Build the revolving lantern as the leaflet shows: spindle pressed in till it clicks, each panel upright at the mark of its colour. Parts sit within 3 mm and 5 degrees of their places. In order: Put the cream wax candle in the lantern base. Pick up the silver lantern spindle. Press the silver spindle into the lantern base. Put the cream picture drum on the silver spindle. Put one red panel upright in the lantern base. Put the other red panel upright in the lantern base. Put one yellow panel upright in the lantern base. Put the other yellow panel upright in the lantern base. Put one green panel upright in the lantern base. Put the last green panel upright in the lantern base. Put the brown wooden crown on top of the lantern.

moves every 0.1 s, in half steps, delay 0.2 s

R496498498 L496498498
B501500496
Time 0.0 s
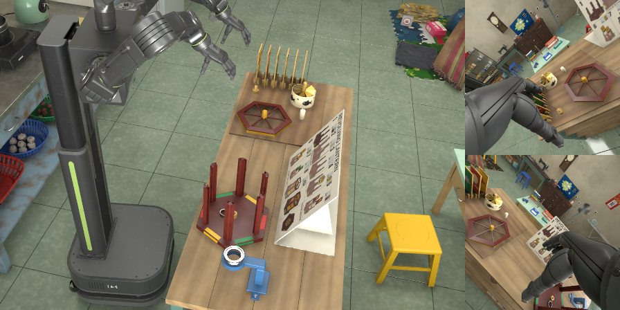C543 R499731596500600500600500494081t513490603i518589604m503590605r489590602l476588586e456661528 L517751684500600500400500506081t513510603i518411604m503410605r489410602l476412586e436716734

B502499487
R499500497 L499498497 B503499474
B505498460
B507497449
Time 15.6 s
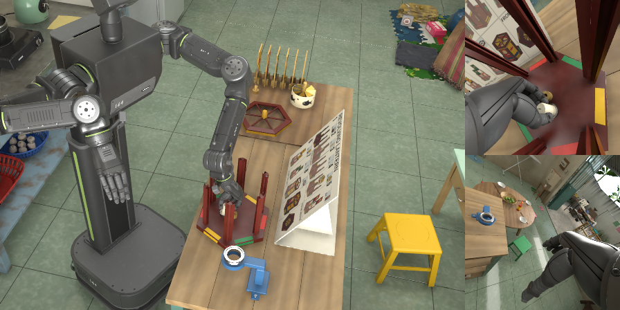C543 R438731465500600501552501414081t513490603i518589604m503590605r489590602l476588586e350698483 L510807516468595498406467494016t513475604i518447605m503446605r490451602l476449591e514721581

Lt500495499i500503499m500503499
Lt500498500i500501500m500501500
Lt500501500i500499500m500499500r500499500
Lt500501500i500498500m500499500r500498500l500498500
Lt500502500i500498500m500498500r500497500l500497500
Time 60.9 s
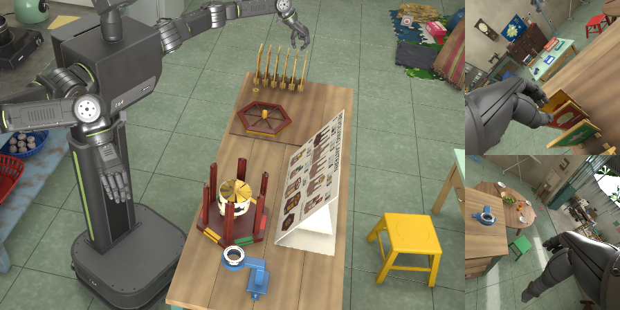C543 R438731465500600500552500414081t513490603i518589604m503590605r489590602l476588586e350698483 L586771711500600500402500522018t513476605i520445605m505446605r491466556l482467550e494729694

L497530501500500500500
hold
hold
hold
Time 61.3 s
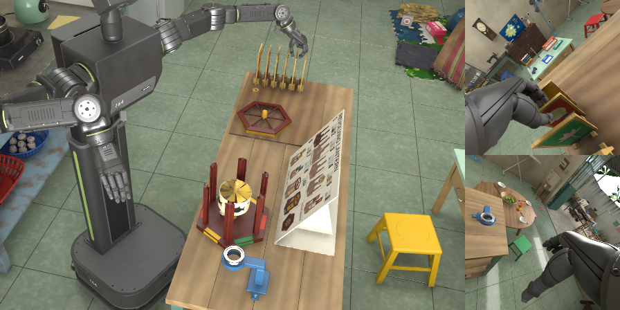C543 R438731466500600500552500414081t513490603i518589604m503590605r489590602l476588586e350698483 L586779711500600500403500522018t513476605i520445605m505446605r491466556l482467550e494730694

hold
Lt500497500i500502500m500502500
Lt500494500i500504500m500504500
Li500504500m500504500
Lt500495500i500504500m500504500
Lt500495500i500505500m500504500
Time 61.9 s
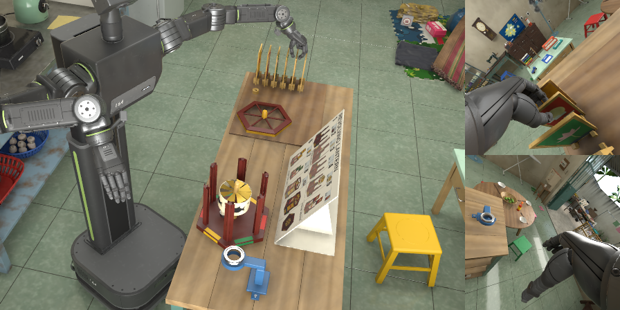C543 R438731465500600500552500414081t513490603i518589604m503590605r489590602l476588586e350698483 L586779711500600500403500522012t513473605i520448605m505448605r491466556l482467550e494730694

Lt500495500m500504500
Lt500495500i500505500m500504500
Lt500498499i500502500m500501500
Lt500494498i499502499m500502499r500500499l501500500
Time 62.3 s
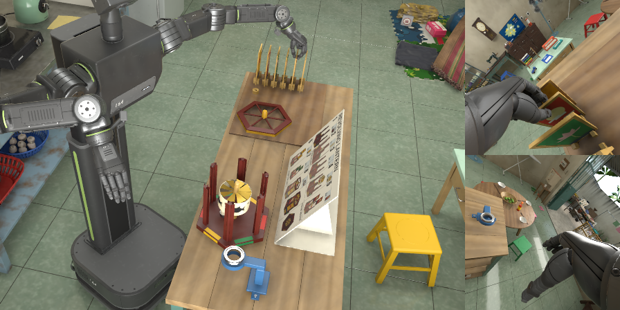C543 R438731465500600500552500414081t513490603i518589604m503590605r489590602l476588586e350698483 L586779711500600500403500522003t513468605i520453605m505453605r491466556l482467550e494730694

Lt501489496i499504498m500503498r500500498l501500498
L498494499t501486495i499505498m500505497r500500497
L498474499l501500498
L496448495i498506497m499506497r500500498l501500498e495496504
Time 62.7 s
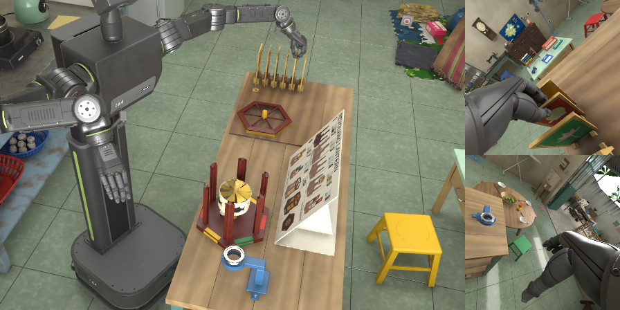C543 R438731465500600500552500414081t513490603i518589604m503590605r489590602l476588586e350698483 L586779711500600500403500522001t513467605i520453605m505453605r491466555l482467549e494730694

L492416485i498506498r500500498e489496508
L488390467r500500498l500500498
L483382443
L475384423r500500498l500500498
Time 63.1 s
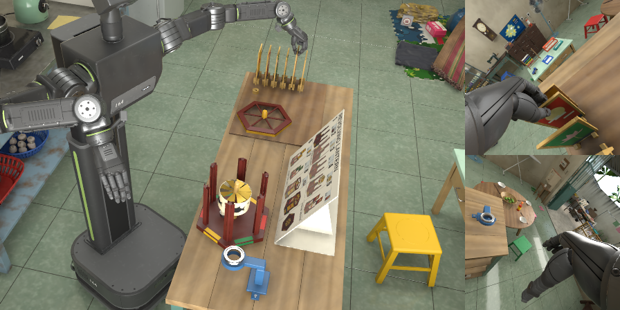C543 R438731466500600500552500414081t513490603i518589604m503590605r489590602l476588586e350698483 L585771710500600500403500522001t512466605i519453605m505453605r492467552l483467546e492729695

L472400404500502500500e475482516
L469416388500506500500r500499498l500499498e475474516
L465438375500512500500e475466516
L463456365500516500500
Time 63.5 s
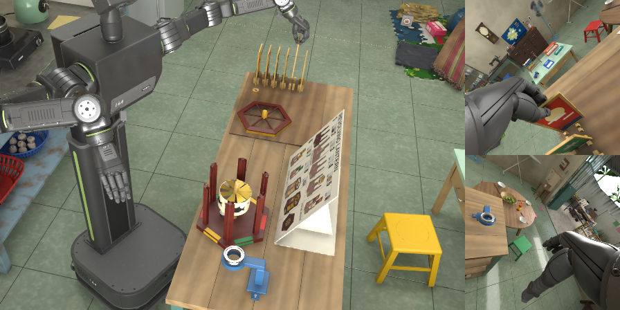C543 R438731465500600500552500414081t513490603i518589604m503590605r489590602l476588586e350698483 L582753697501600500403501523001t512466605i519453606m504453605r492467550l482467544e488727698

L462470359500518500500r500499499l500499499
L461478357500518500500
L461482357498520499500
L461482357497520501500
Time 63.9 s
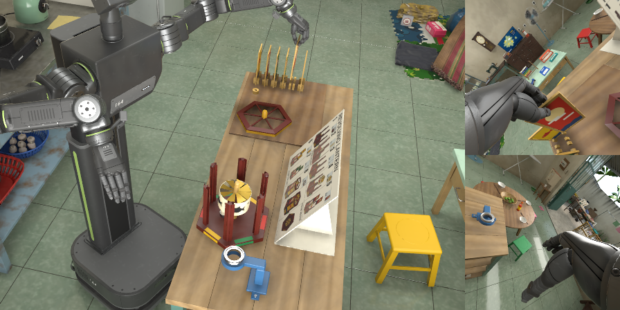C543 R438731465500600500552500414081t513490603i518589604m503590605r489590602l476588586e350698483 L578746679501600501404501529001t512466605i519453606m504453605r492466548l482466543e486723699

L461482357497520501500r500499499
L461482357500520500500
L461484357500520500500e542492477
L461482357500520500500
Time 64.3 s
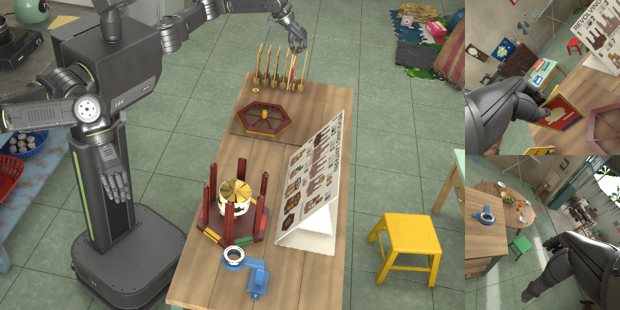C543 R438731465500600500552500414081t513490603i518589604m503590605r489590602l476588586e350698483 L572743655502600501408501539001t512466605i519453606m504453605r492465548l482465543e488722698

L462482359498520499500
L462482359498520499500
L462482359498520499500
L462482359500518500500
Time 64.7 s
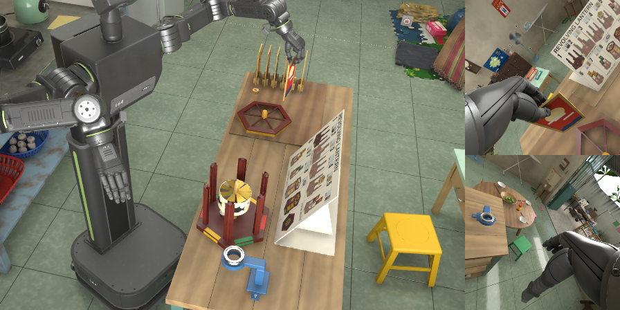C543 R438731465500600500552500414081t513490603i518589604m503590605r489590602l476588586e350698483 L566740629503600502413502550001t512466605i519453606m504453605r492464547l482465542e498719692

L462482359500514500500
L462480359499508497500
L461480361499500497500e570464415
L461480361499492497500
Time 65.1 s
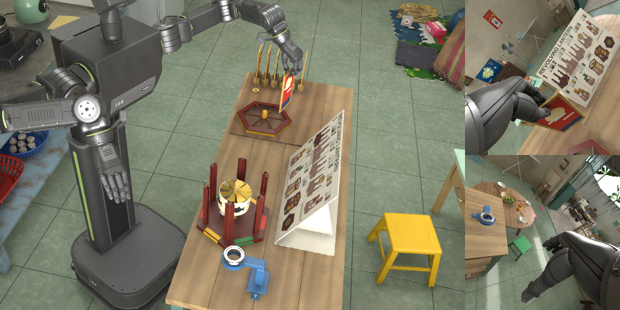C543 R438731465500600500552500414081t513490603i518589604m503590605r489590602l476588586e350698483 L561737609503600502418502557001t512466605i519453606m504453605r492464547l482465542e507715685

L461480361499486497500e566444390
L461480361499482497500e557432381
L463480362499482497500e543414373
L463480362501482498500e528402363
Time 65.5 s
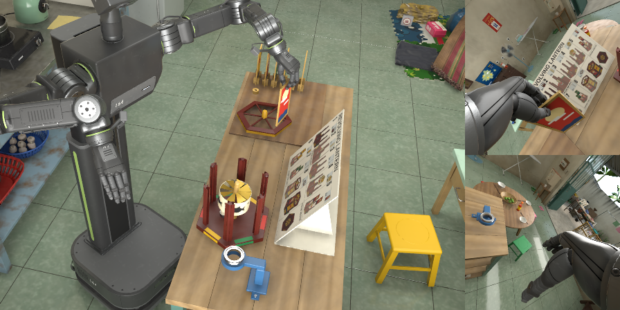C543 R438731465500600500552500414081t513490603i518589604m503590605r489590602l476588586e350698483 L556734585504600502417502555001t512466605i519453606m504453605r492464547l482465542e519709670

L463480362501482498500e511394356
L463482362501480498500e492392349
L463482362499480497500e474394345
L464486363499480497500t501488496i499507497m500505498e456402340
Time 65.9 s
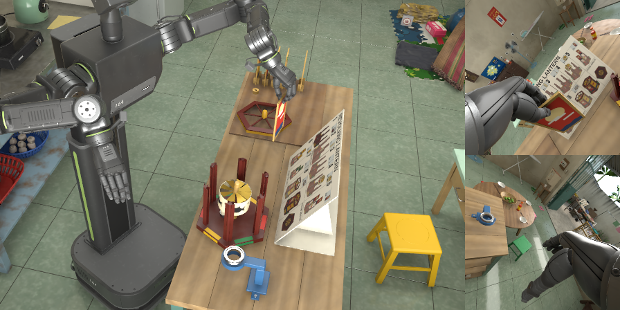C543 R438731465500600500552500414081t513490603i518589604m503590605r489590602l476588586e350698483 L550732562504600503411502546001t512466605i519453606m504453605r492464547l482465542e525694648

L464488363499482497500e440414336
L464492363499482497500e434440335
L463494360499482497500e435474336
L464496363499482497500
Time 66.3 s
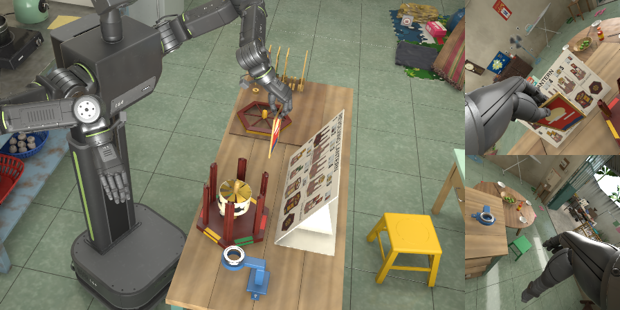C543 R438731465500600500552500414081t513490603i518589604m503590605r489590602l476588586e350698483 L544729536505600505406502535001t512466605i520454605m505453605r492464547l482465542e517675615

L468500381499484497500
L472502404498488499500
L480508435498492499500
L488510464
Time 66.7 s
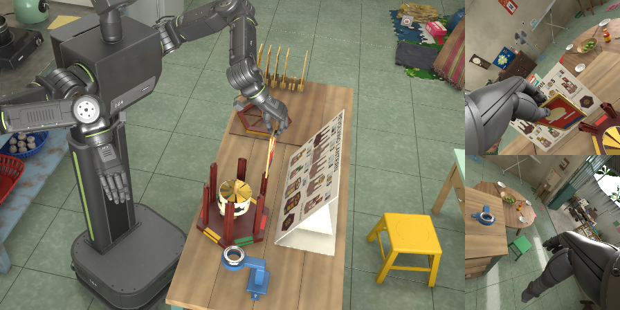C543 R438731465500600501552501414081t513490603i518589604m503590605r489590602l476588586e350698483 L540729517505600506403504526001t512466605i520454605m505453605r492464547l482465542e510675596

L494512486498498499500
hold
hold
hold
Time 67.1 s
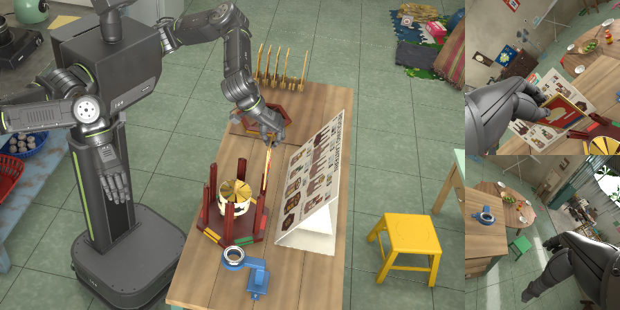C543 R438731465500600501552501414081t513490603i518589604m503590605r489590602l476588586e350698483 L537730508506600506403504522001t512466605i520454605m505453605r492464547l482465542e506679587

hold
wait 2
L502500505
L502500508
hold
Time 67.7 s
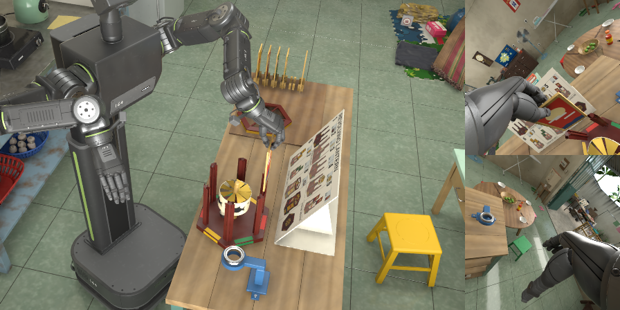C543 R438731465500600501552501414081t513490603i518589604m503590605r489590602l476588586e350698483 L537731507506600506403504522001t512466605i520454605m505453605r492464547l482465542e506679587

hold
hold
hold
L495506504500494500500
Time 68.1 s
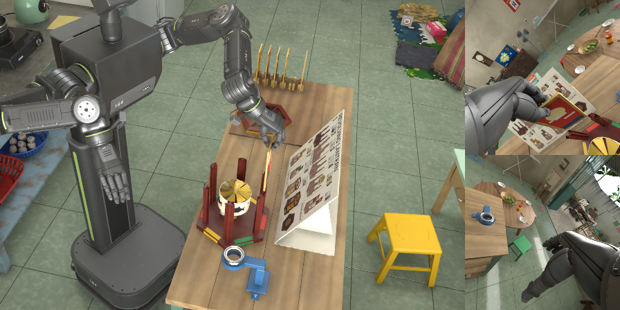C543 R438731465500600501552501414081t513490603i518589604m503590605r489590602l476588586e350698483 L537731508506600506403504522001t512466605i520454605m505453605r492464547l482465542e506679587

L492510507498490499500
L492512507
L494508506500494500500
hold
L498500504500498500500
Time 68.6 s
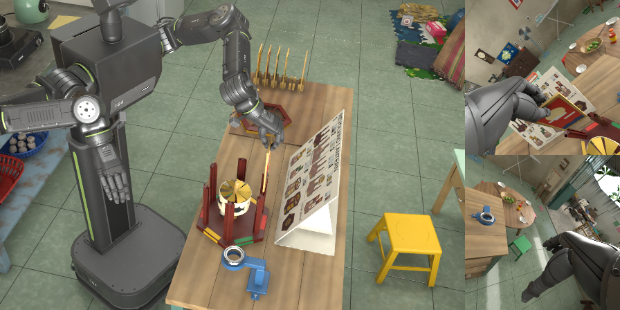C543 R438731465500600501552501414081t513490603i518589604m503590605r489590602l476588586e350698483 L536732508506600506402505518001t512466605i520454605m505453605r492464547l482465542e506680586

hold
hold
hold
L499504502
L499508497
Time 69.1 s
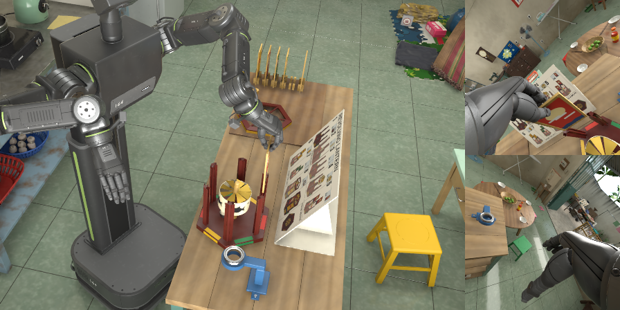C543 R438731465500600501552501414081t513490603i518589604m503590605r489590602l476588586e350698483 L536733508506600506402505517001t512466605i520454605m505453605r492464547l482465542e506680586

L498514495
L498516495
L499518502497500501500e499504497
L501516512493500501500
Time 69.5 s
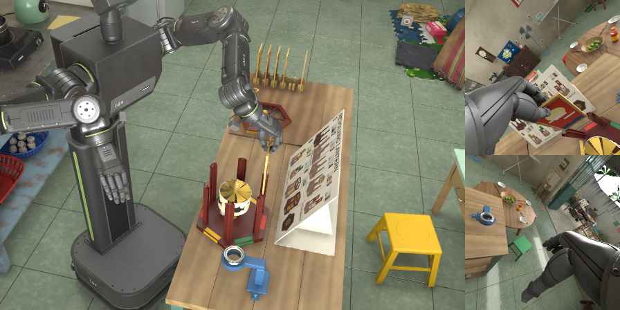C543 R438731465500600501552501414081t513490603i518589604m503590605r489590602l476588586e350698483 L536735507506600506402505517001t512466605i520454605m505453605r492464547l482465542e506681585

L501512514
hold
L501500507
hold
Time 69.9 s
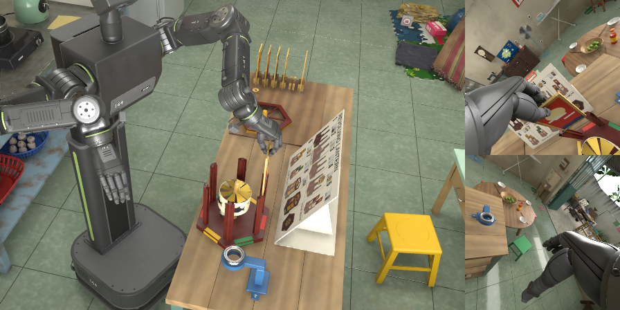C543 R438731465500600501552501414081t513490603i518589604m503590605r489590602l476588586e350698483 L536737508505600503402505517001t512466605i520454605m505453605r492464547l482465542e507680586

Lt502488496i499506498m500506497
hold
L501508507499500502500
L505524512495500504500
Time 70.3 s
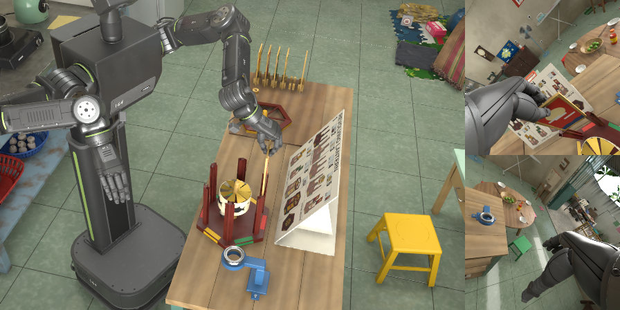C543 R438731465500600501552501414081t513490603i518589604m503590605r489590602l476588586e350698483 L536737508505600503402505517001t512466605i520453605m505453605r492464547l482465542e507680587

L507554513494500506500
L506586510
L503614506e517550484
L500628504
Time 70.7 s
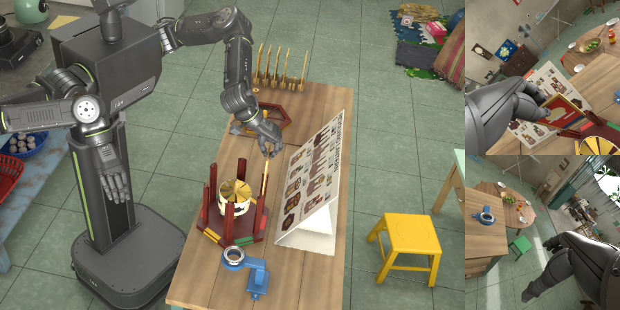C543 R438731465500600501552500414081t513490603i518589604m503590605r489590602l476588586e350698483 L537742509503600501401503517001t512466605i520454605m505453605r492464547l482465542e508682588

L498628504e518574478
L498624504e521584482
L498604504e520580488
L500578504e515566492
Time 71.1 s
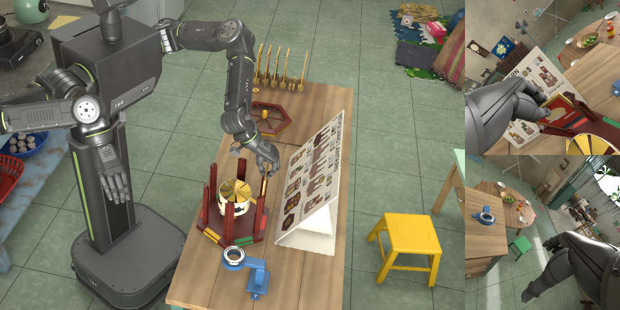C543 R438731465500600501552501414081t513490603i518589604m503590605r489590602l476588586e350698483 L537765509503600501401502517001t512466605i520454605m505453605r492464547l482465542e513694585

L500550504
L498528504
hold
hold
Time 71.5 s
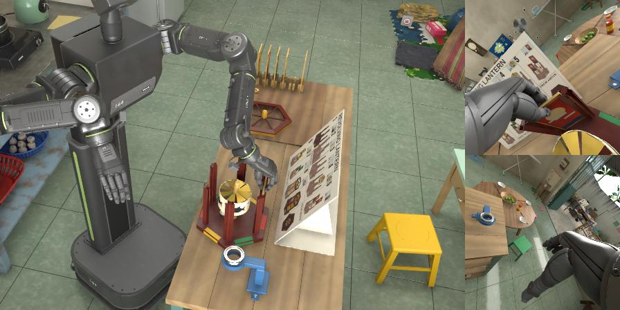C543 R438731465500600501552501414081t513490603i518589604m503590605r489590602l476588586e350698483 L537776509502600501401502517001t512466605i520454605m505453605r492464547l482465542e515702584

L501500503
hold
hold
hold
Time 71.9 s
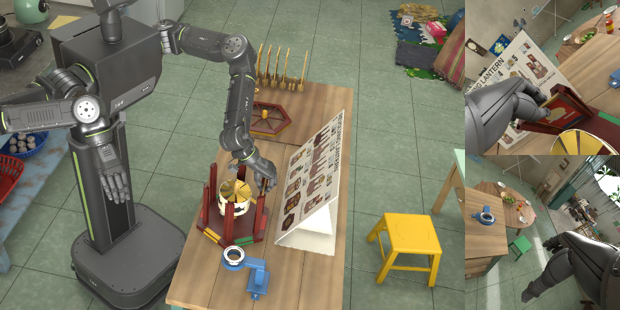C543 R438731465500600501552501414081t513490603i518589604m503590605r489590602l476588586e350698483 L537777509503600501401502517001t512466605i520454605m505453605r492464547l482465542e515703583

Lt502491497i499505498m500505498
Lt501497499i500502499m500502499
L498494504t500501500i500499500m500499500
L498490504t500501500i500498500
L498470504t500501500i500498500m500498500
L502450510500502500500t500502500i500497500m500497500
